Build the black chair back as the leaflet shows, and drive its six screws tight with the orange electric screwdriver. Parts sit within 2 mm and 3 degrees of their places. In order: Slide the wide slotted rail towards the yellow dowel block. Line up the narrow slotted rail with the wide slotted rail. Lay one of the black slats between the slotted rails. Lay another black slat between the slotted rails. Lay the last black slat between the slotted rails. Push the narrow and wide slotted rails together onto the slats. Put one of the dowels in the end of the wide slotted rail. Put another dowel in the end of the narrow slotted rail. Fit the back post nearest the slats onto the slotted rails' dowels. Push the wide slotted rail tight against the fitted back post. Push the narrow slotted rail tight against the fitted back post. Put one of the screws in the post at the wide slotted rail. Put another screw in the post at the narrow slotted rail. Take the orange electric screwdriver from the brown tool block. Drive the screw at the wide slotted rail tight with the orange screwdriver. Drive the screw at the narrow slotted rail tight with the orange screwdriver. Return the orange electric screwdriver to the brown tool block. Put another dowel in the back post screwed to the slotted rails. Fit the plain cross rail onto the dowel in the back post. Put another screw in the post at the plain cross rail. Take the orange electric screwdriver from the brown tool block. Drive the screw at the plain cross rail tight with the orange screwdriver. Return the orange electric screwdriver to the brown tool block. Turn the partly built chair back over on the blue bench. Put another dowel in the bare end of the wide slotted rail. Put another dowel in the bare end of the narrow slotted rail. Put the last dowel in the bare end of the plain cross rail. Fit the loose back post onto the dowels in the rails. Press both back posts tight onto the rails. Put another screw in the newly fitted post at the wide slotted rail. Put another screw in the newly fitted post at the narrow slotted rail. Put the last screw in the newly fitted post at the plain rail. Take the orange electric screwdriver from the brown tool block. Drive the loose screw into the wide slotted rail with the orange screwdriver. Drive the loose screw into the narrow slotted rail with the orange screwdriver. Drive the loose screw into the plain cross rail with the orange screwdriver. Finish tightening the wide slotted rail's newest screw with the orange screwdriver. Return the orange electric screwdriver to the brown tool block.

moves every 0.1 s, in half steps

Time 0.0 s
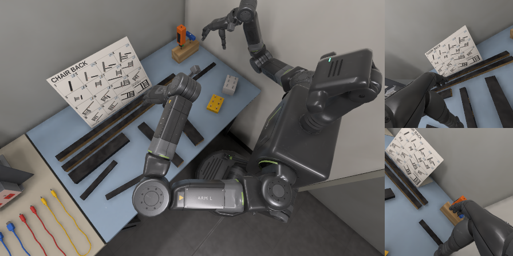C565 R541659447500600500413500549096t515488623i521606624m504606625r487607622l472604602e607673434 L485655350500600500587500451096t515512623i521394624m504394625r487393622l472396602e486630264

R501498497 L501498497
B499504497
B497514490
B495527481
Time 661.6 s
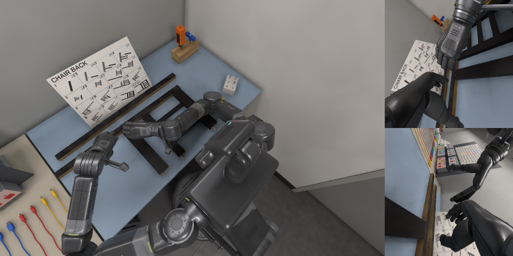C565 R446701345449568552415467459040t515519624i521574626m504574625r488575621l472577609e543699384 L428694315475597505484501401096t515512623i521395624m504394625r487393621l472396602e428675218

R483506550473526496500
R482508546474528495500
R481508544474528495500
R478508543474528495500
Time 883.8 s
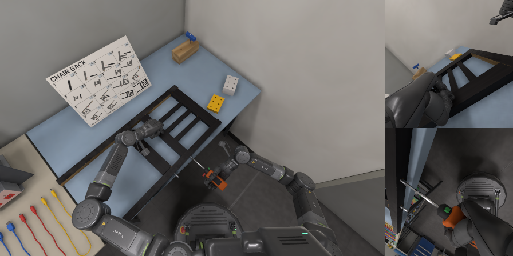C565 R536729287427502432496600507000t516540619i520554621m505544622r488549620l472564609e643711283 L478724351531593521437537432000t521456580i521454624m506456575r490459566l478461560e429679252

Li499511495
R495498509
R494500511
L499554492i501508497
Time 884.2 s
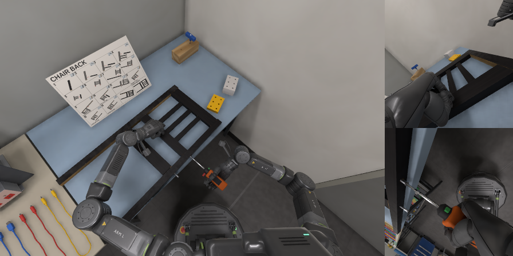C565 R536729287427502432496600507000t515540619i520554621m505544622r488549620l472564609e642711283 L479723350531593520436536432000t521457580i518456623m506456575r490459566l478461560e429679252

R494498511 Li501507497
hold
R492498512
Li501508496
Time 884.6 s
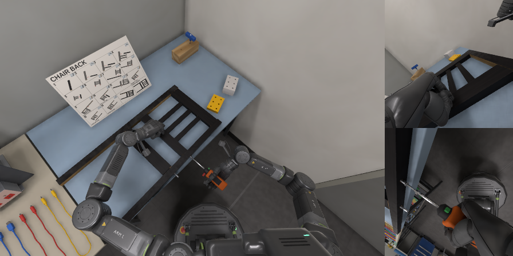C565 R536730287426502432496600507000t515540619i520554621m505544622r488549620l472564609e642711283 L479723350531593520436536432000t521456580i517454624m506456575r490459566l478461560e429679252

R490498513 Li501507497
Rt505530484m500495497r501496498l502498500
Li501508496
R490498513 L502556493
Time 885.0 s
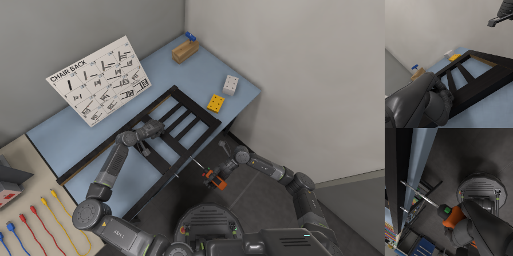C565 R536730287426502433496600507000t515540619i520554621m504544621r488548619l472564609e642711283 L479723350531593520436536432000t521456580i517454624m506456575r490459566l478461560e429679252

R490498513m501498500r500498499l501498500
R491498514 Li501506498
Li500505498
R489498515m501495497 Li501506498
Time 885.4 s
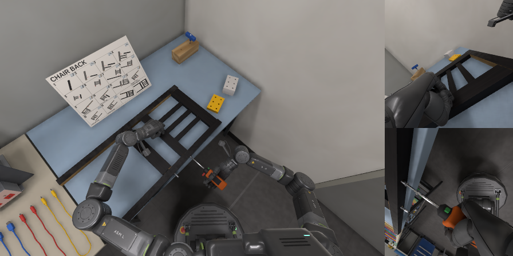C565 R535730288426502433496600508000t515540619i520554621m504545622r488548619l472564610e642711283 L479723350531593520436536432000t521456580i517454624m506456575r490459566l478461560e429679252

hold
Ri500487495m500493496r500499500l501497499
R490496513
R488496513 Li501506498
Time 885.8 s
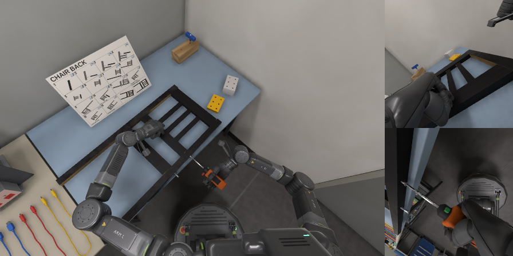C565 R535730288426502433497600507000t516540620i521554621m507545622r488548619l473564609e641711283 L479724350531593520436536432000t521456580i517454624m506456575r490459566l478461560e429679252

R489496515
Li501505498
R489496515
Li500505498
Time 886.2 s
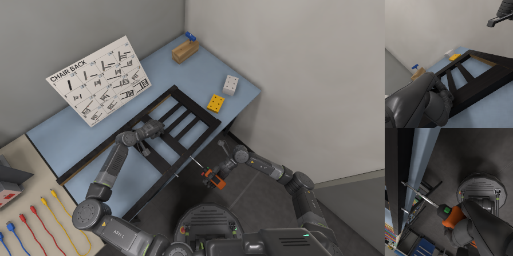C565 R535730288426503433497600507000t516540620i521554621m507545622r488548619l473563609e641711283 L479724350531593520436536432000t521456580i517454624m506456575r490459566l478461560e429679252

hold
R491498514 L504556490
R491498514
hold
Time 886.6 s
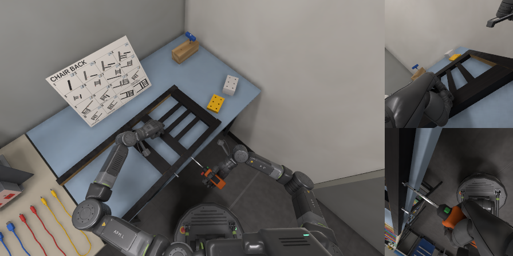C565 R534730289426503433497600508000t516540619i521554621m507545622r488549619l473563609e640711284 L479724350531593521436537432000t521456580i517454624m506456575r490459566l478461560e429679252

R490496513 Li500504498
R490496513
R491496514
R491496514 Li500503499
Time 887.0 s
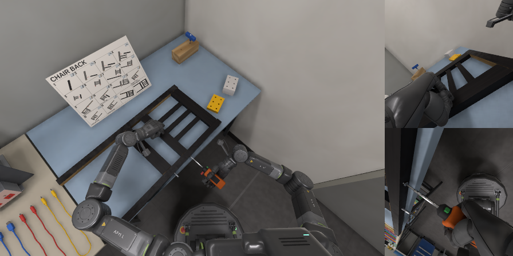C565 R534730289426503433497600508000t516540619i521554621m507545622r488549619l473563609e640711284 L479724350531593521436537432000t521456580i517454624m506456575r490459566l478461560e429679252

Li500502499
R490498513
R490498513 Li500501499
hold
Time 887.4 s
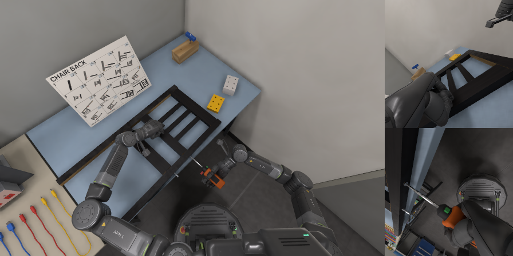C565 R533730289426503433497600508000t516540619i521554621m507545622r488549619l473563609e640711284 L479724350531593521436537432000t521456580i517453624m506456575r490459566l478461560e429679252

R491496514 Li499500500
hold
R490496513 Li499499500
R490496513 Li499498500
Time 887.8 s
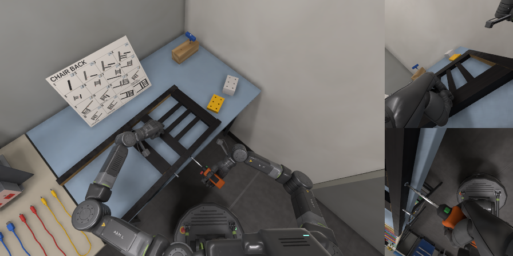C565 R533730289426503433497600508000t516540619i521554621m507545622r488549619l473563609e639711284 L478724350531593521436536432000t521456580i517452624m506456575r490459566l478461560e429679252

L508556493
R491496514 Li499498500
Li499497500
R490496513 Li498496501
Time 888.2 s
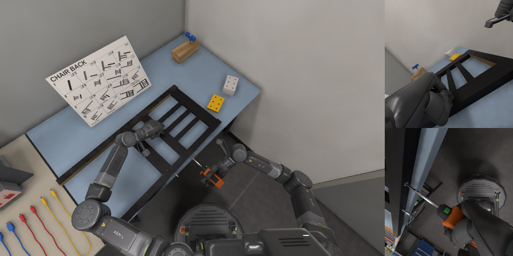C565 R533730290426505433498600509000t516540619i521554621m507545622r488549620l473563609e639711285 L478724350531593521436537432000t521456580i517452624m506456575r490459566l478461560e429679252

hold
R489496515 Li498496501
hold
Li498497500
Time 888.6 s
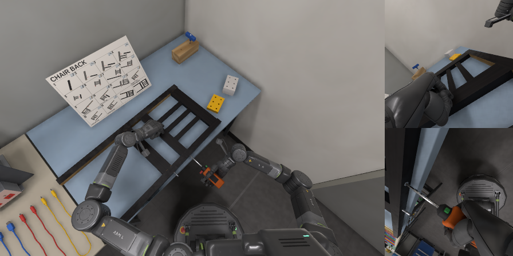C565 R533730290426505433498600509000t516540619i521554621m507545622r488549620l473563609e639710285 L478724350531593521436537432000t521456580i517450625m506456575r490459566l478461560e429679252

R490496513 Li499497500
hold
hold
R490496513 L513556490
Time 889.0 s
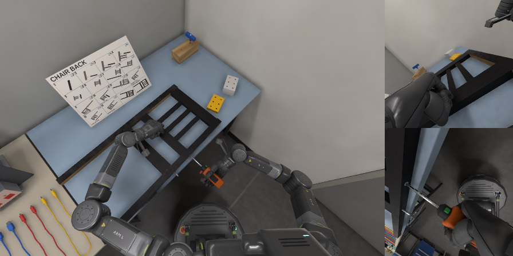C565 R532730290426505433498600509000t516540619i521554621m507545622r488549620l473563609e639711285 L478724350531593521436537432000t521456580i517450625m506456575r490459566l478461560e429679252

hold
hold
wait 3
R492496512497496503500 L507556497
R494498511502496499500 L503556501
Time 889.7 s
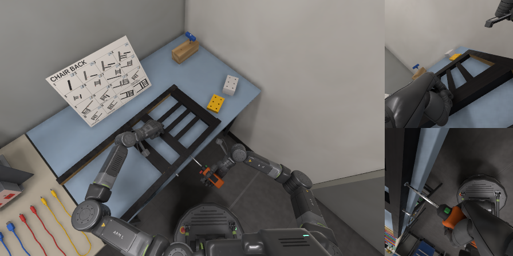C565 R532730290425506434499600510000t516540619i521554621m507545622r488549620l473563609e639710285 L478724350531593521436537432000t521456580i517450625m506456575r490459566l478461560e429679252

R496500510503496497500
R497500508505496496500 Li498496501
R498502505507496495500 Li498495501
R503502503508498493500 L499554498
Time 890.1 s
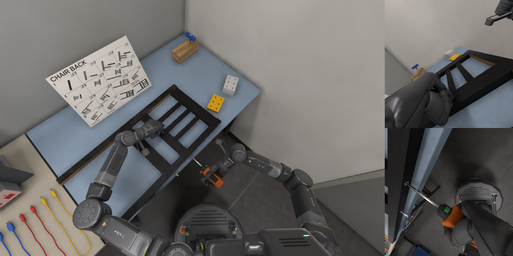C565 R533731290426512433503599515000t517540619i521554621m507545622r488549619l473563609e639709286 L478724350532593520436537433000t521456580i517451625m506456575r490459566l478461560e430680252

R511502496 L501546497i498495501
R518500486501498497500 L500534496i498494501
R521500483 L500522496
R520500486 L500510496
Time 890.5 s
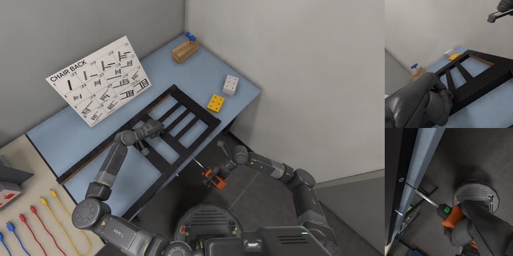C565 R536731288427515433505598517000t517540619i521554621m507545622r488549619l473563609e642708285 L478724350531593518435535432000t521456580i517449625m506456575r490459566l478461560e429679252

R513498490 L503498497
L503486497
L503468497
L503456497i499500500
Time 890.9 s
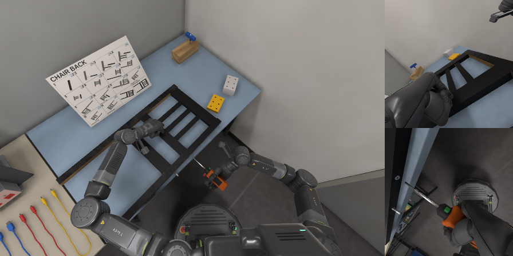C565 R537731287427515433505598517000t517540619i521554621m507545622r488549619l473563609e644708284 L478721350530594517435533432000t521456580i517449625m506456575r490459566l478461560e429677252

L503456497i500502499
L503464497i500502499
L501480497i500502499
Li500498501
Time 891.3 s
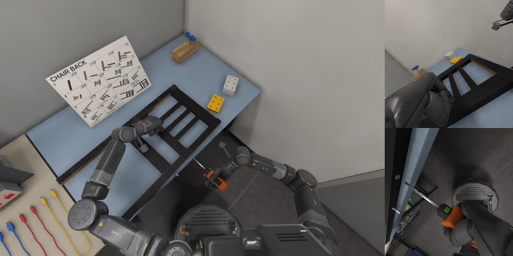C565 R537731287427515433505598517000t517540619i521554621m507545622r488549619l473563609e644708284 L478714349530594517435533432000t521456580i517454624m506456575r490459566l478461560e428675251

Li500498501
hold
hold
hold
R501500497
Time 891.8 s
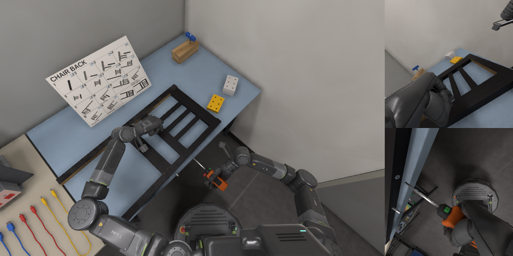C565 R537731287427515433505598517000t517540619i521554621m507545622r488548619l473563609e644708284 L478714349530594517435533432000t521456580i518452625m506456575r490459566l478461560e428675251

R502500495 L503500497
hold
R503498497
Rt502530484m498494497 L502498499
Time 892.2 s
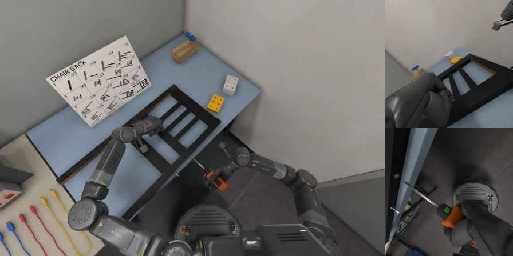C565 R537731286427515433505598517000t517540619i521554621m507545622r488549619l473563609e644708284 L478714349530594517435533432000t521456580i518452625m506456575r490459566l478461560e428675251

hold
R505498491502500499500 L498498494
R516496476 L484500481
R518496454 L466502464
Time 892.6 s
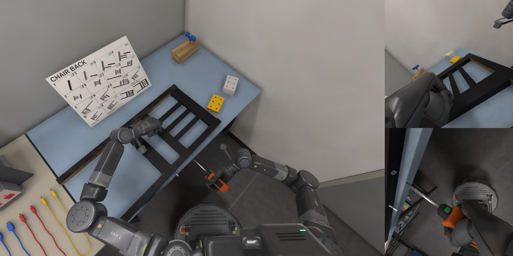C565 R539731283427515433505598517000t516540619i521554621m503544622r488548619l472563609e646708283 L475715347530594517435533432000t521456580i518452625m506456575r490459566l478461560e428675250

R496496431495498504500 L449502447
R469494416490498508500 L439502438
R454492411488498509500i499486495m502494496 L434504438
R452492416488498509500 L441504444
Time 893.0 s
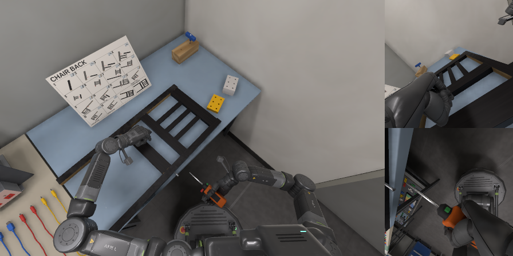C565 R532730266428507431499599510000t516540619i520555621m504544621r488548619l472563609e645713280 L462716335530594517435533432000t521456580i518452625m506456575r490459566l478461560e423672237

R456494433490500508500 L458502459
R462496459491500506500 L474500474
R469496487 L490500487
R479498506 L499498496500500500500
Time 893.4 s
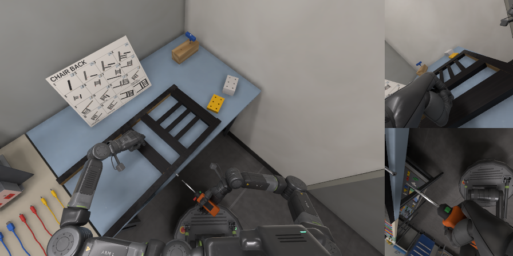C565 R524729259427500431495600505000t516540619i520555621m504544621r488548619l472563609e638718279 L457716330530594517435533432000t521456580i518452625m506456575r490459566l478461560e422670231

R490498508
hold
R502496499
Rt502530484i500485494m501495498l500499500
hold
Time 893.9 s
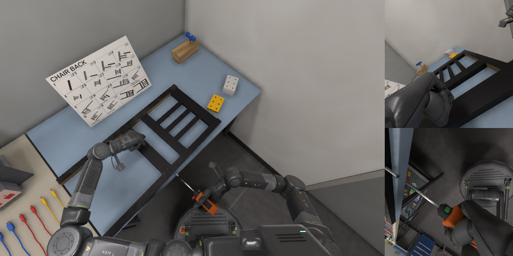C565 R523729260427500431495600505000t516540619i520555621m504544621r488548619l472563609e636718280 L457716331530594517435533432000t521456580i518452625m506456575r490459566l478461560e422670232

Rm501496499
Rm499498500l500498500
hold
Rm499496498 L501496497
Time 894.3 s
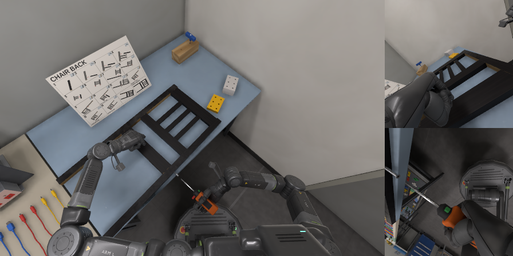C565 R523729260427500431495600505000t516540619i520554621m505546623r488549619l472563609e636718280 L457716331530594517435533432000t521456580i518452625m506456575r490459566l478461560e422670232

hold
Rm500494497l500497500
L502498499
R499498503 L502510499
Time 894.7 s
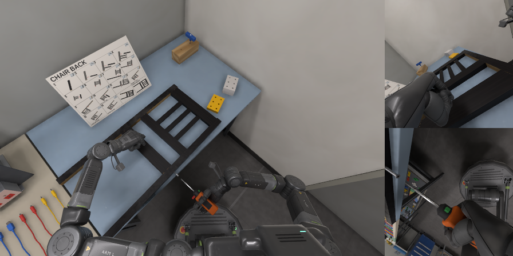C565 R523729260427500431495600505000t516540619i521554621m506545622r488548619l472563609e636718280 L457716331530594517435533432000t521456580i518452625m506456575r490459566l478461560e422670231

R492498507m499496498 L504526499
R489496511 L504530499
R488496513 L502526499
R493496509 L501520497
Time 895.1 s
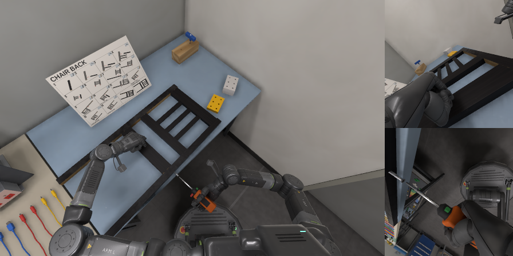C565 R521729263427500431495600505000t516540619i520554621m505545622r488548619l472563609e634718281 L457722331530594517435533432000t521456580i518452625m506456575r490459566l478461560e422672232

Rm499495497r500499500l501496499 L504516494
L506514493
R502498499 L507520491
Ri500486495m501493496r500499500l501498500 L509526490
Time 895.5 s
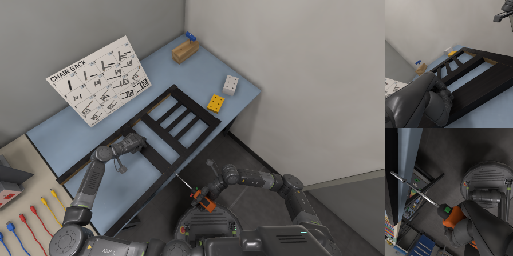C565 R520729263427500431495600505000t516540619i520554621m503544621r488549620l472562609e633718281 L457723330530593519435535432000t521456580i517451625m506456575r490459566l478461560e422672232

L513534489i500501500
L513536489
Rt501530484m499498499r501500500
R501498502500500500500m499499500
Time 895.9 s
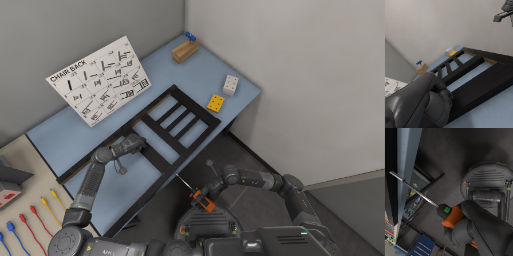C565 R520729263427500431495600505000t516540619i522555621m505545622r488550620l473563609e633718281 L457724330531593520436536432000t521456580i517450625m506456575r490459566l478461560e422671231

Li500503499
Rm500495498r500496498
L513538490i500503499
R501498504 L513540490
R501500504m500495497r500499500 L511544489i500503499
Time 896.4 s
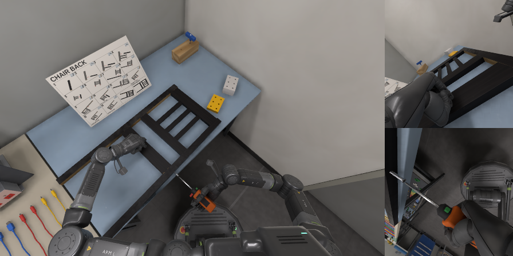C565 R520729263427500431495600505000t516540619i522555621m504545622r488548619l472563609e633718281 L457724330531593520436536432000t521456580i517451625m506456575r490459566l478461560e422671231

L511548489
Rm501494496 L513550489i501504499
hold
L513550490
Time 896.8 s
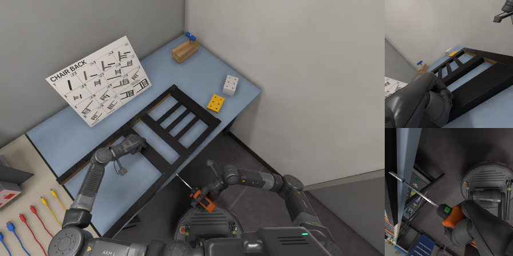C565 R520729263427500431495600505000t516540619i521555621m505544621r488549620l472563609e633718281 L457724330531593521436537432000t521456580i517449625m506456575r490459566l478461560e422671231

Rm500497499r500499500l500497499 Li501506498
Rm500498500
hold
R500498506m500495498r500499500 Li501508497
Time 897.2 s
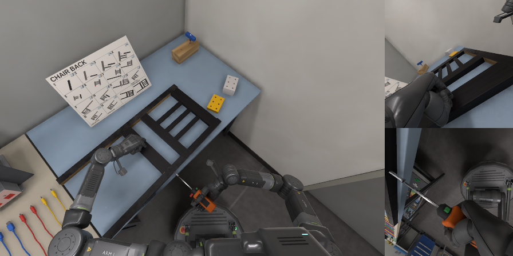C565 R520729263427500431495600505000t516540619i522555621m505545622r487550621l473563609e633718281 L457724330531593521437537432000t521456580i517449626m506456575r490459566l478461560e422671231

R501498508
R501496508
Rm502492495r500499499l500498500
R500498504 Li502510496
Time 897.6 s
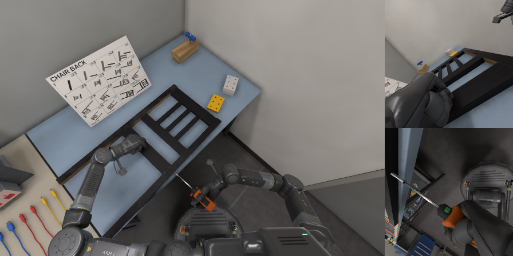C565 R521729263427500431495600505000t515540619i521555621m503544622r487550621l472562609e633718281 L457723330531593521437537432000t521456580i517449625m506456575r490459566l478461560e422672231

Li502511496
Rm501495498r501497499
R501500502
Rm500497499r501496499l499498500
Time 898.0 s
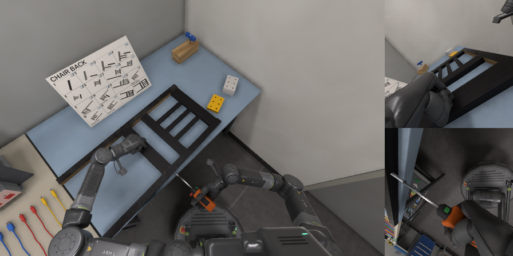C565 R520729263427500431495600505000t516540619i522554621m506545622r488549620l473563609e633718281 L457724330531593521437537432000t521456580i517450625m506456575r490459566l478461560e422672231

R501502502m499500500r501497499 Li502511496
R501500502
Ri498485494m500496498r500498499l499497500
Li502512495
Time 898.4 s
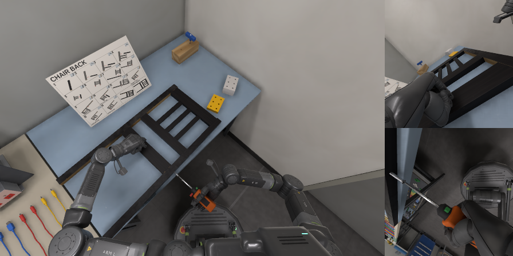C565 R520730263427500431495600505000t516540619i521555621m505546623r488549620l472563609e633718281 L457724330531593521437537432000t521456580i517451625m506456575r490459566l478461560e422672231

hold
Rt501529485l501496499
hold
hold
R500494504
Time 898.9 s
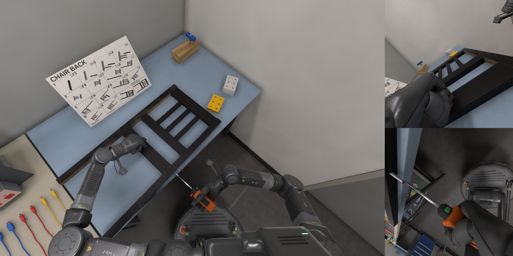C565 R521730263427500431495600505000t515540619i519555621m505545622r488549620l471561609e633718281 L457723330531593521437537432000t521456580i517450625m506456575r490459566l478461560e422672231

Li502513495
Rr500499500l501499500
Li503514494
hold
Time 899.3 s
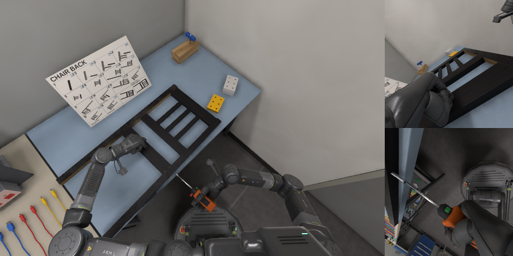C565 R520729263427500431495600505000t515540619i519555621m505545622r487549620l471562609e633718281 L457724330531593521437537432000t521456580i517451625m506456575r490459566l478461560e422672231

Rr501500500
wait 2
Rr500497498 Li503514494
hold
R500500500 Li503515494
hold
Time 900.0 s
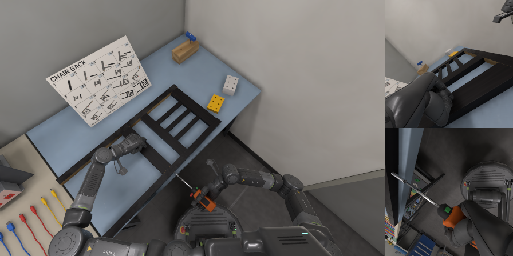C565 R520729263427500431495600505000t515540619i519555621m505545622r488548619l471562609e633718281 L457723330531593521437537432000t521456580i517451625m506456575r490459566l478461560e422672231

hold
Rt501529485r501500500 Li502513495
hold
R500498504
hold
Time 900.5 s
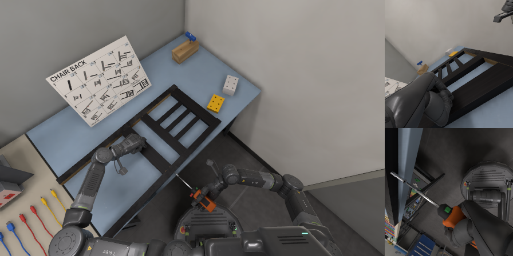C565 R520729263427500431495600505000t515540619i519555621m505545622r489549619l471562609e633718281 L457724330531593521436537432000t521456580i517452624m506456575r490459566l478461560e422672231

R500496504
hold
R501498504
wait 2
Li502512495
Rm500495497r499500500
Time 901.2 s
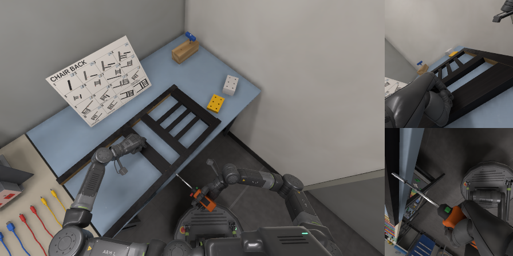C565 R521729263427500431495600505000t515540619i519555621m505545622r489549619l471562609e633718281 L457724330531593521437537432000t521456580i517452624m506456575r490459566l478461560e422672231

R499500503 Li502511495
R495500504
R493500505m499496498
R492498507
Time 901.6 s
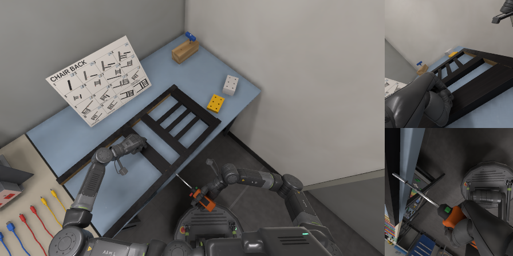C565 R520729264427500431495600505000t515540619i519555621m505545622r488549619l471562609e632718281 L458723330531593521436537432000t521456580i517452625m506456575r490459566l478461560e422672231

R493496509 Li502512494
R495496509m501492495r500500501
Li503513494
R499500503 Li502512495
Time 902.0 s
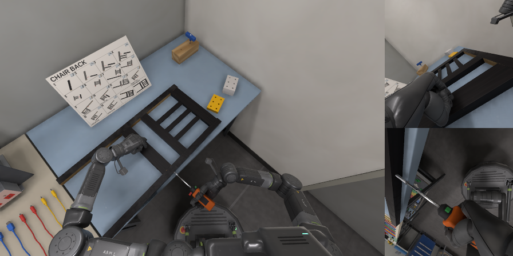C565 R519728264428500431495600505000t514540619i518555621m504545622r487550620l471562609e631717282 L458723330532593521436537432000t521456580i517452624m506456575r490459566l478461560e422672231

Rm501494497
Li502512495
hold
R496500506m502491494 Li503513494
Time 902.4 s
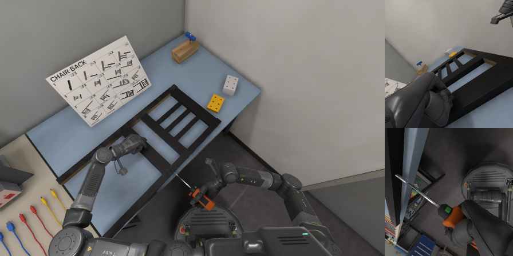C565 R519728264427500431495600506000t514540619i518555621m503544622r487550621l471562609e631717282 L458723330532593521436537432000t521456580i517452624m506456575r490459566l478461560e422672231

R493500509
R490498513m502492495
R489498515m501495497 Li503514494
hold
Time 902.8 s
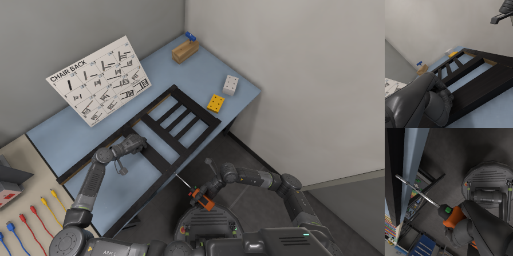C565 R519729265427500431495600505000t514540619i518555621m504544621r487550621l471562609e631717282 L458723330531593521436537432000t521456580i517452624m506456575r490459566l478461560e422672231

R493500509m501493497
Rm502492495 Li502512495
R491498510
R492498512m500494497 Li502511495
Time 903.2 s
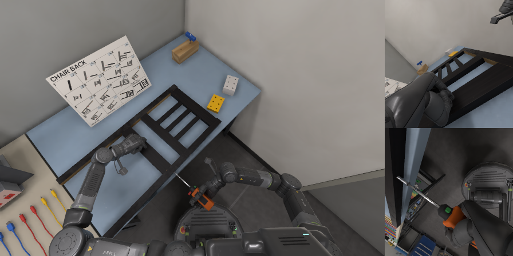C565 R518729265427501432496600506000t514540619i518555621m504544621r487550621l471562609e630717282 L458724330531593521436537432000t521456580i520453624m506456575r490459566l478461560e422672231

R492498512
R492498512m501493496
Rm502491494
R492500512m502492495 Li501511495
